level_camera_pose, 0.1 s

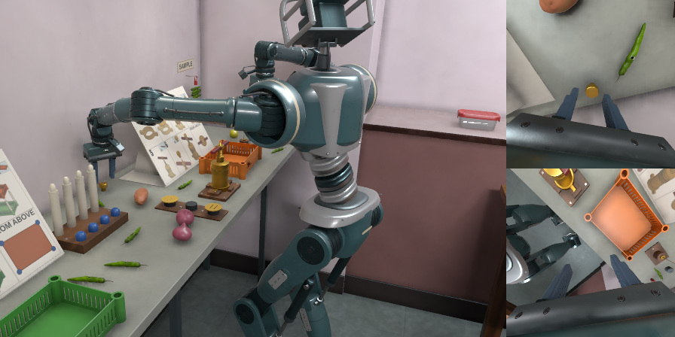R 49 398 1600, 0 100 0, -64 0 77, 70. L -477 588 1413, -9 99 12, -78 0 -63, 44. Base. Camera 642, 1 36 93, 100 -3 0
R512600650500600500436500577070 L381647603491599512422500437044 B500500500

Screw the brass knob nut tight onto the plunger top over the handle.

L380649603491599512422500437044
